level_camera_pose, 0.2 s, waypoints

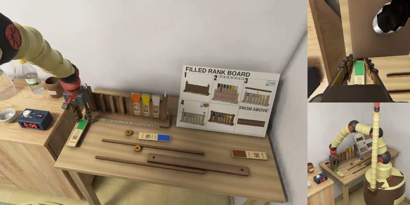R -337 784 658, 0 100 1, 98 0 -18, 37. Base. Camera 1605, 0 72 70, 100 0 0
R416696415500600501598500482037 B500500500

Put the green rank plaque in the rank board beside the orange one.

R417684415500600508598502482026
